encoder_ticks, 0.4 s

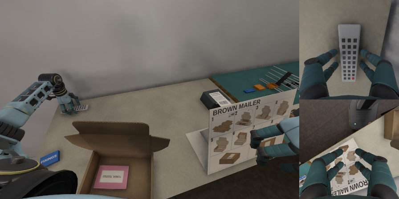R joints 103 71 -61 137 125 -112 -14, 274 -225 290, 0 0 -100, 0 100 0, 27, tips 19 -22 131, 19 22 131, -19 22 131, -19 -22 131. L joints 25 69 -19 65 -111 89 9, 427 602 18, 1 0 -100, 90 44 0, 53, tips 19 34 131, 19 -35 131, -19 -35 131, -19 35 131. Torso joints 631. Base. Camera 130 22 552, 67 18 -72, 25 -97 0
3220,2850,1350,3612,3471,768,1883,27,19,-22,131,19,22,131,-19,22,131,-19,-22,131,2337,2831,1836,2789,789,3059,2154,53,19,34,131,19,-35,131,-19,-35,131,-19,35,131,631,0,0,2048

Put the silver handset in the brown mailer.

3220,2850,1350,3612,3471,768,1883,28,19,-21,131,19,23,132,-19,22,131,-19,-22,131,2338,2829,1834,2790,784,3058,2161,38,19,26,131,19,-27,131,-19,-27,131,-19,27,131,631,0,0,2048
